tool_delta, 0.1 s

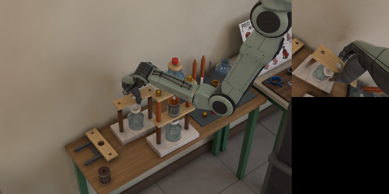R -82 1298 1397, 13 99 7, -52 0 85, 50, tips 19 22 149, 31 91 150, 8 91 150, -13 52 67. Base. Camera 1509, -2 68 73, 100 2 0

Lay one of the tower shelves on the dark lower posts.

R501500505500500500485t502526494i499487498m499487497r500500500
